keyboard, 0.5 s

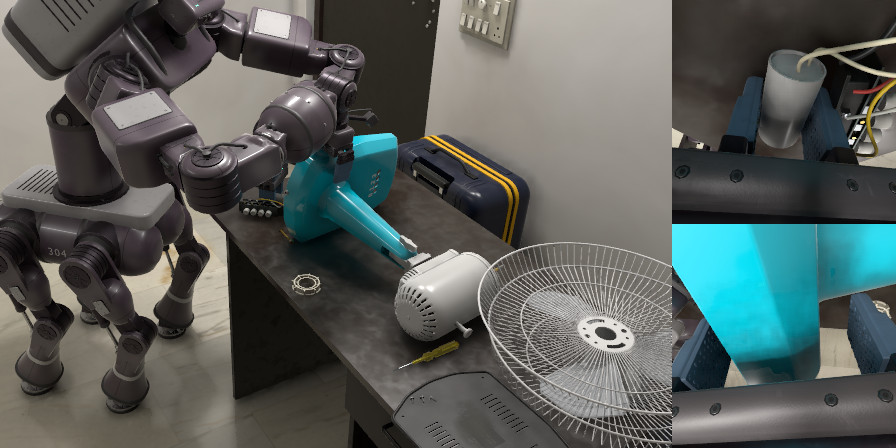R 8 698 1386, -8 99 10, 65 13 -75, 94. L -123 875 1541, -1 100 0, -31 0 -95, 34. Camera 893, 2 52 85, 100 -4 0

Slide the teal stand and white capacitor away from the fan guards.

R> r1 x14 L> r1 x7
